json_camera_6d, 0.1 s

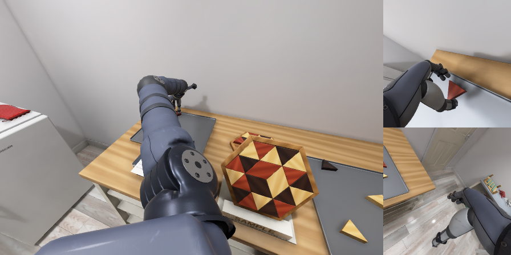R 577 269 -49, 0 80 61, 98 -11 14, 96, tips 15 -12 123, 21 106 124, 4 106 125, -13 107 122, -28 104 102. L -104 -117 949, 0 80 60, 58 49 -65, 56, tips 14 -11 125, 24 -82 126, 6 -82 125, -10 -40 66, -21 -39 60. Base. Head 80 37. Camera 526, 0 -80 -61
{"right": {"position": [0.577, 0.269, -0.049], "rotation": [-0.179, -0.596, 0.783, 0.984, -0.108, 0.143], "gripper": 0.096, "thumb": [0.015, -0.012, 0.123], "index": [0.021, 0.106, 0.124], "middle": [0.004, 0.106, 0.125], "ring": [-0.013, 0.107, 0.122], "little": [-0.028, 0.104, 0.102]}, "left": {"position": [-0.104, -0.117, 0.949], "rotation": [0.815, -0.350, 0.463, 0.580, 0.489, -0.651], "gripper": 0.056, "thumb": [0.014, -0.011, 0.125], "index": [0.024, -0.082, 0.126], "middle": [0.006, -0.082, 0.125], "ring": [-0.010, -0.040, 0.066], "little": [-0.021, -0.039, 0.060]}, "base": [0.000, 0.000, 0.000], "head": [1.391, 0.650]}

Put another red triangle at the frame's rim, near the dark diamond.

{"right": {"position": [0.578, 0.270, -0.049], "rotation": [-0.179, -0.596, 0.783, 0.984, -0.108, 0.143], "gripper": 0.096, "thumb": [0.015, -0.012, 0.123], "index": [0.021, 0.106, 0.124], "middle": [0.004, 0.106, 0.125], "ring": [-0.013, 0.107, 0.122], "little": [-0.028, 0.104, 0.102]}, "left": {"position": [-0.105, -0.105, 0.961], "rotation": [0.806, -0.358, 0.472, 0.593, 0.490, -0.639], "gripper": 0.056, "thumb": [0.014, -0.011, 0.125], "index": [0.023, -0.082, 0.126], "middle": [0.006, -0.082, 0.125], "ring": [-0.010, -0.040, 0.065], "little": [-0.021, -0.039, 0.059]}, "base": [0.000, 0.000, 0.000], "head": [1.390, 0.649]}
